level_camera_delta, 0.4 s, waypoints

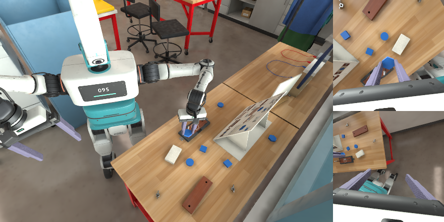R -346 555 313, 24 96 10, -87 26 -43, 128. L 148 798 557, -1 100 -1, -99 -1 -16, 42. Base. Camera 948, 3 75 66, 100 -4 0

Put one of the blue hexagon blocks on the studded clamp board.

R500500500500500500500 L561510576501495499490 B500500500
